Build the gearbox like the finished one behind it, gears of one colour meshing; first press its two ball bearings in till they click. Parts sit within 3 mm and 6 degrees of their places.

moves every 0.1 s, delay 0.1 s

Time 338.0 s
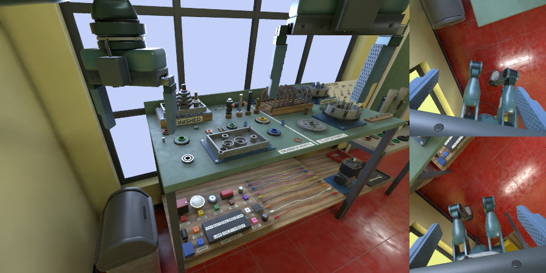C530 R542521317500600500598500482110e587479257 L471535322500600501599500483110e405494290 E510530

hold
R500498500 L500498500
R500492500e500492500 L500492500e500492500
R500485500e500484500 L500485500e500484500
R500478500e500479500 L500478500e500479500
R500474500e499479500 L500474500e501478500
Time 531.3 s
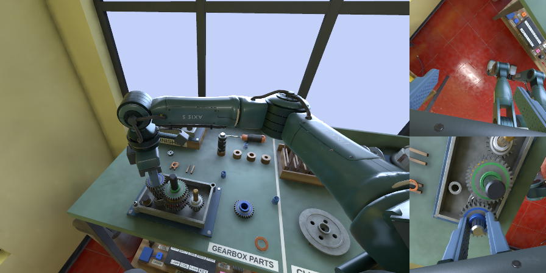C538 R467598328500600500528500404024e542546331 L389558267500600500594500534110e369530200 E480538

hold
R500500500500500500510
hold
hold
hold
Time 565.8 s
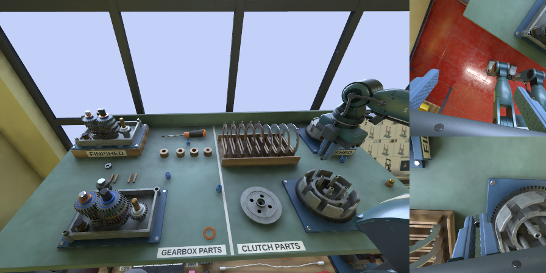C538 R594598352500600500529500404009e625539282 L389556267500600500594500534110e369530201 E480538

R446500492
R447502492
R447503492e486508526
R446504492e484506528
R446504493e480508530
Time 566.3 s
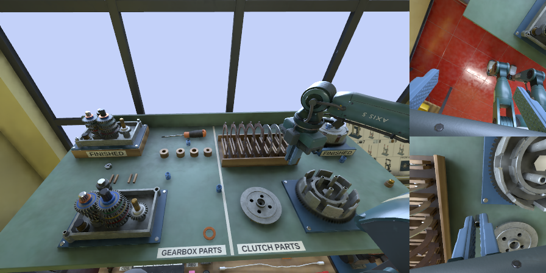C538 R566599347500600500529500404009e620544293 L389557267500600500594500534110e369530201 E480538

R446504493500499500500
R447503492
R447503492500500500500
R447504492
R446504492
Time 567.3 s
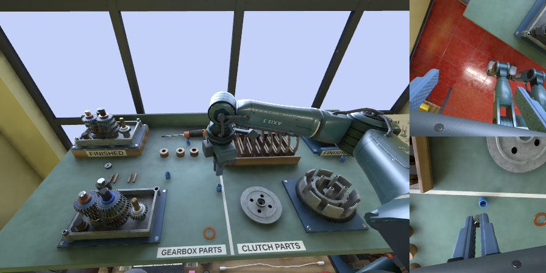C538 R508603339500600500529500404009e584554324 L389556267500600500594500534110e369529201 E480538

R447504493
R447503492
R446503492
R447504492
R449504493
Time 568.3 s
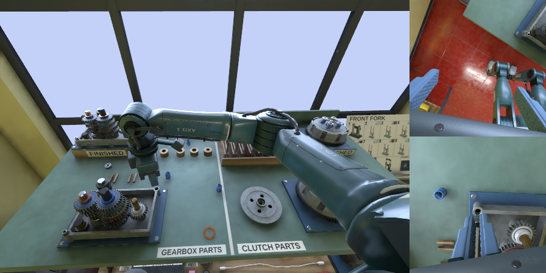C538 R464606333500600500529500404009e539556329 L389556267500600500594500534110e369529201 E480538

hold
R499506500
R499511500
R499511500500498500500
R500507500500496500500
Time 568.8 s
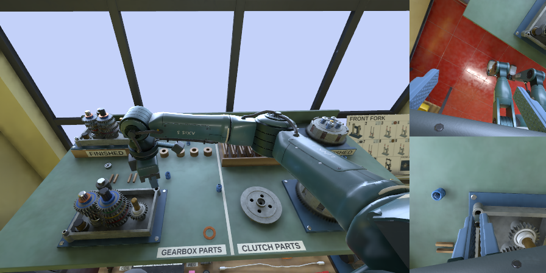C538 R463609333500600500530500405009e538557329 L389556267500600500594500534110e369529201 E480538

R500504500500491500500
R500502500500486500500
R500501500500483500500
R500501500500482500500
R500501500500483500500
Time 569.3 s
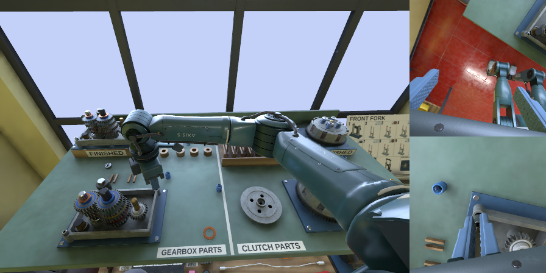C538 R463611333500600500550500413009e539558329 L389556267500600500594500534110e369529201 E480538

R500501500500483500500
R500501500500483500500
R500501500500482500500
R500502500500482499500
R500502500500483499500
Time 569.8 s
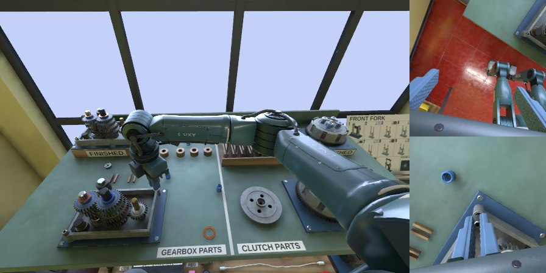C538 R463611333499600500575501434009e539557329 L389556267500600500594500534110e369529201 E480538

R500503500500485500500
R500504500500488500500
R501506499500492500500
R501508499500495499500
R501509499
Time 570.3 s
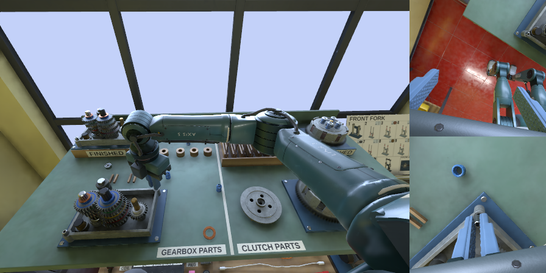C538 R463611333499600501588501452009e539556329 L389556267500600500594500534110e369529201 E480538

hold
hold
R501504499
R501500499499501499500
R501499499499504500500
R500499500499509500500
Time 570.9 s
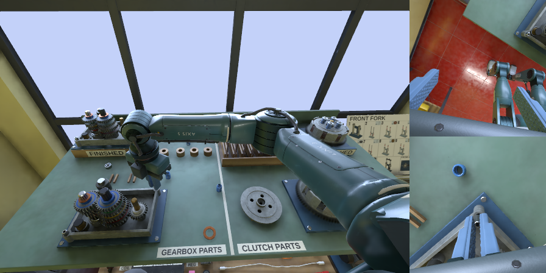C538 R463611333500600500588500453009e539555329 L389556267500600500594500534110e369529201 E480538

R500500500500513500500
R500501500500516500500
R500501500500518500500
R500500500500518500500
R499500500500518500500
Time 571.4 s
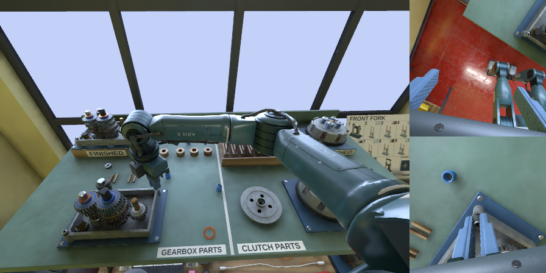C538 R463611333500600500573500431009e539556329 L389556267500600500594500534110e369529201 E480538

R499500500500518500500
R500501500500518500500
R500501500500517501500
R500501500500517501500
R500501501500517500500
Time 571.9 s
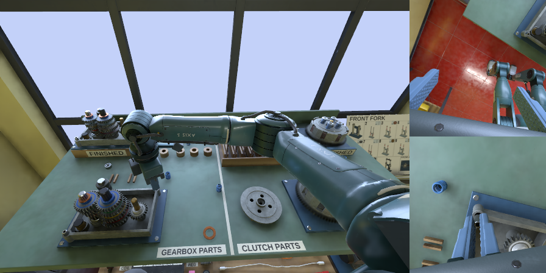C538 R463611333499600500547500412009e538557329 L389556267500600500594500534110e369529201 E480538

R500501501500514500500
R500502500500509500500
R500502500500501500500
R500502500500493499500
R500502500500486499500
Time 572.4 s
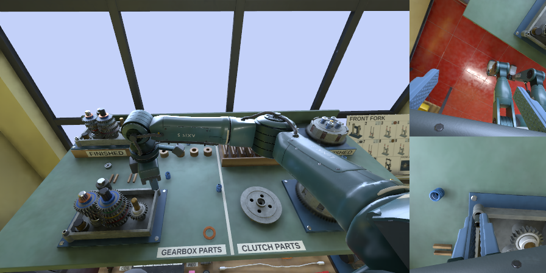C538 R463611333499600500533500405009e538558329 L389556267500600500594500534110e369529201 E480538

R501502500500482500500
R501503499500480500500
R501503499500480500500
R500503499500480499500
R500504500500480499500
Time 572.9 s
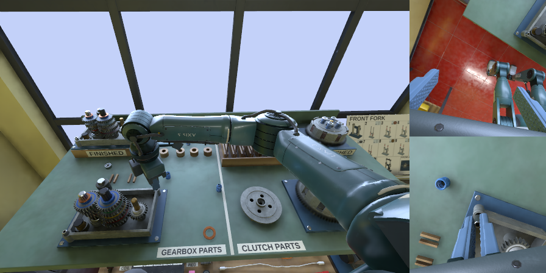C538 R463611333499600500560501420009e539557329 L389556267500600500594500534110e369529201 E480538

R500504500500480499500
R501504500500481500500
R501505499499482500500
R501505499499483499500
R501507499500487499500
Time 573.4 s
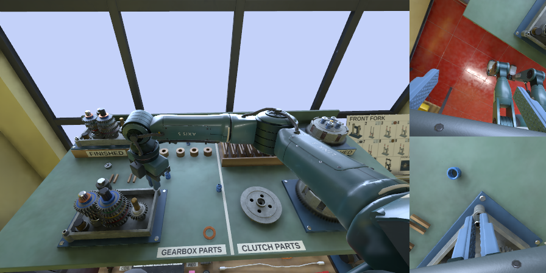C538 R463611333499600500583501444009e539556329 L389556267500600500594500534110e369529201 E480538

R501508499500491499500
R501509499
hold
hold
R501502499
R501495499
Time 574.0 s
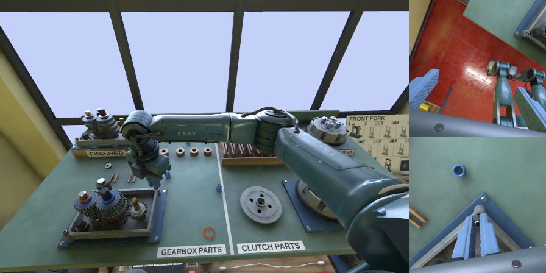C538 R463611333499600501588501452009e539555329 L389556267500600500594500534110e369529201 E480538

R500488499
R500484500
R500489499
hold
hold
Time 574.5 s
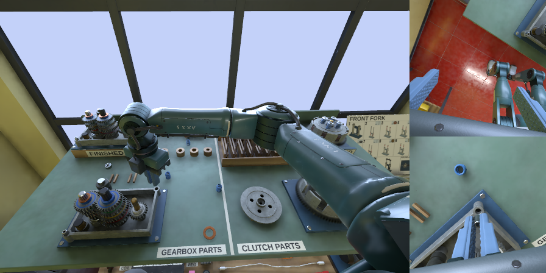C538 R463606333500600500588500453009e539553330 L389556267500600500594500534110e369529201 E480538

hold
R501506501
R501512501
R501513501500501500500
R500509500500503500500
R500505500500509500500
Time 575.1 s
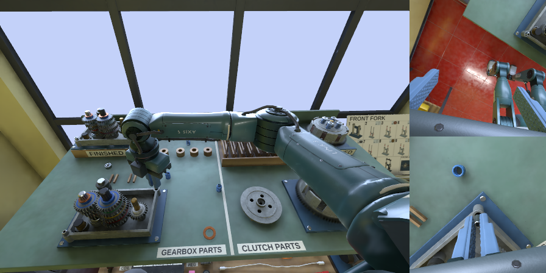C538 R464610333500600500588500452009e539554329 L389556267500600500594500534110e369529201 E480538

R500502500500514500500
R500501500500516500500
R500501500500517500500
R500502500500518500500
R500502500500518500500
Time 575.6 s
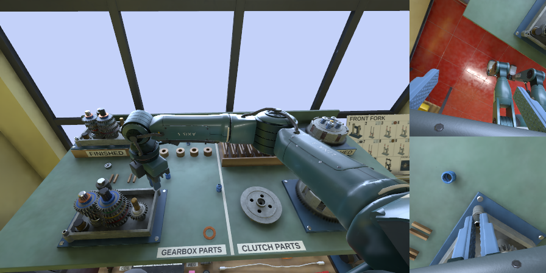C538 R464611333500600500570500428009e539556329 L389556267500600500594500534110e369529201 E480538

R500502500500518500500
R500502501500518500500
R500502501500518501500
R500501501500517501500
R500501501500515500500
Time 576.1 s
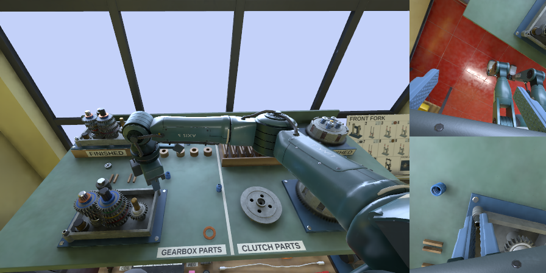C538 R464612333500600500546500411009e539557329 L389556267500600500594500534110e369529201 E480538

R500502501500513500500e499506498
R500504501501509500500
R500505501501505500500
R499504501
hold
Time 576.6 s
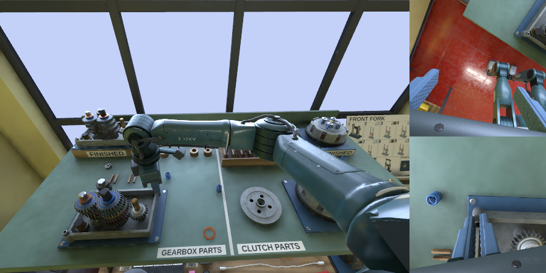C538 R464614333500600500529500404009e539560328 L389557267500600500594500534110e369530201 E480538

hold
hold
R500501501500500501510
hold
hold
hold
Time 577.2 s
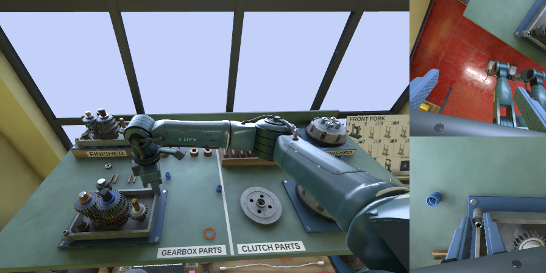C538 R464614333500600500529500404019e539560328 L389557267500600500594500534110e369530200 E480538

R500493499
R501482499
R509478493500500500529
R523483484
R535492476
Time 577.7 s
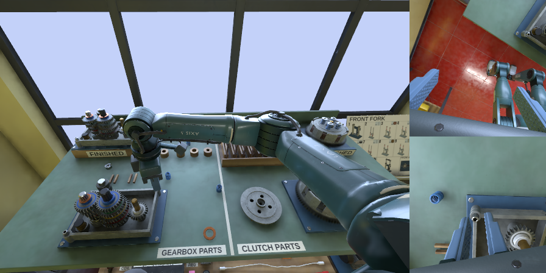C538 R466607331499600500529500404026e541557329 L389557267500600500594500534110e369530201 E480538

R543500471
R546505468500499499500
R547507467
R547507467
R547507468
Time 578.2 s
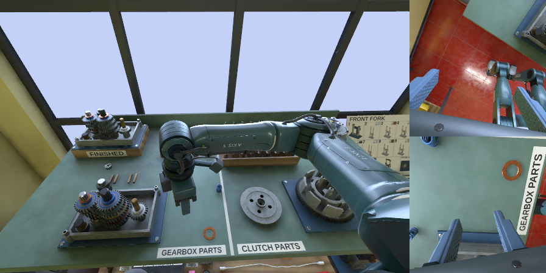C538 R489608315500600500530501405048e561559329 L389557267500600500594500534110e369530201 E480538

R540508473
R527511481
R515511489
R506506495
hold
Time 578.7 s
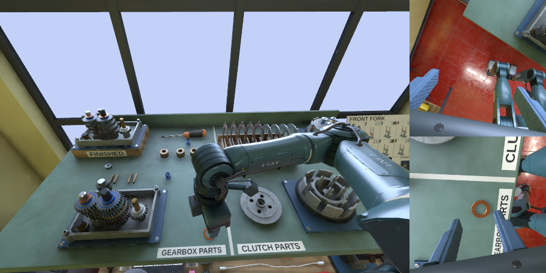C538 R504612305500600500530500405048e576562325 L389557267500600500594500534110e369530201 E480538

hold
R500510499
R500519498
R501522497
R500520498
R500516500
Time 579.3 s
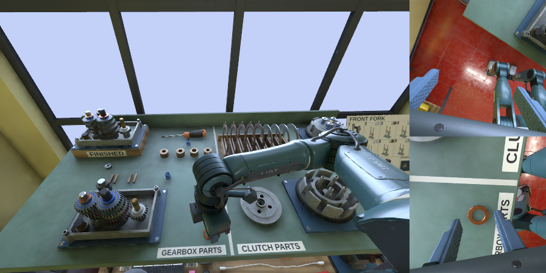C538 R504618304500600500530500405048e577565324 L389557267500600500594500534110e369530201 E480538

R500511500
R500505500
hold
R500503500500500500460
R500503500501500500460
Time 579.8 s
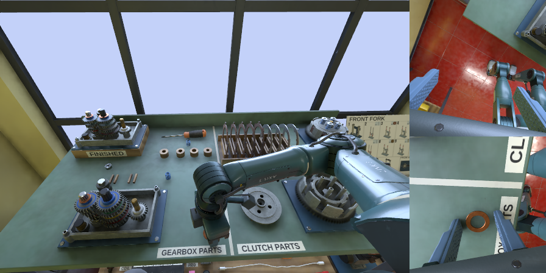C538 R504622304500600500530499405047e577567323 L389557267500600500594500534110e369530201 E480538

R500503500501500500460
R500503502501501500466
hold
hold
hold
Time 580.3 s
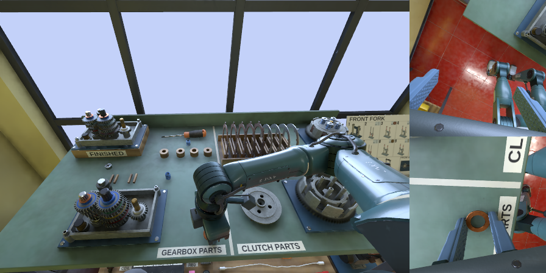C538 R504622303500600499530499404032e577567323 L389557267500600500594500534110e369530201 E480538

hold
R500492501
R499480501
R492466502
R483460503
R470464505
R460472506
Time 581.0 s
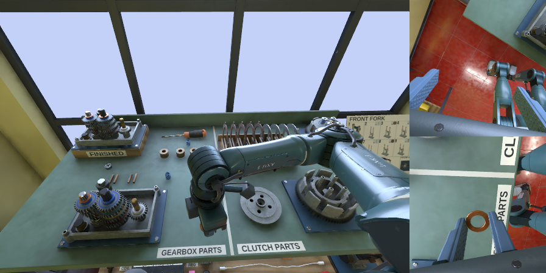C538 R501610304500600500529500404032e572562326 L389556267500600500594500534110e369530201 E480538

R455477507e454481511
R455479507e457473509
R455480508
R454479508
R454479507
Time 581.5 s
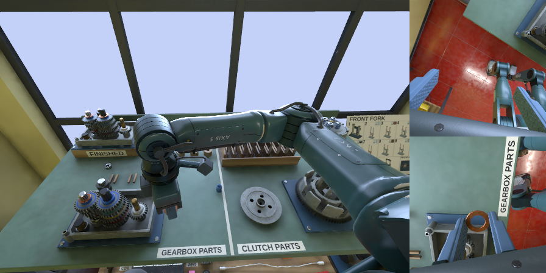C538 R478597308501600500529500404032e549552331 L389556267500600500594500534110e369530201 E480538

R454479507e460478495
R455480507e462472493
R457481507
R465484506
R476488504
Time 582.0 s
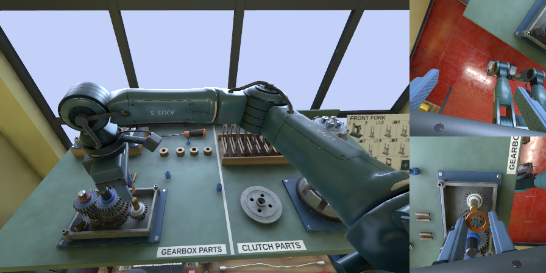C538 R454585312501600500529500404032e527540327 L389555267500600500594500534110e369529201 E480538

R488495502
hold
R500500501
hold
hold
